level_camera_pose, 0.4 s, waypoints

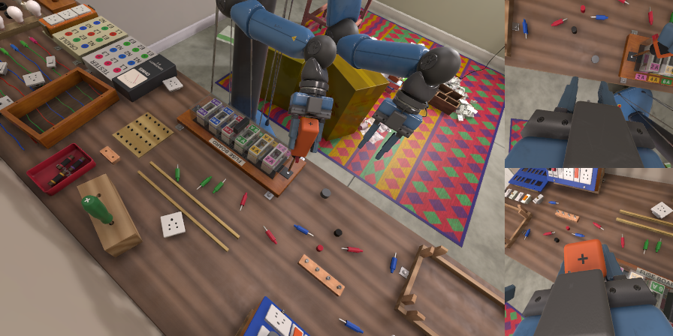R 182 492 379, -8 65 -76, -99 0 10, 46. L 368 499 391, -26 91 -33, -78 0 63, 40. Base. Camera 1529, 9 85 53, 99 -11 0
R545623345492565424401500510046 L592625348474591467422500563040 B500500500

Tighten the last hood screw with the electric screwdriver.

R544606346492565425401500511036
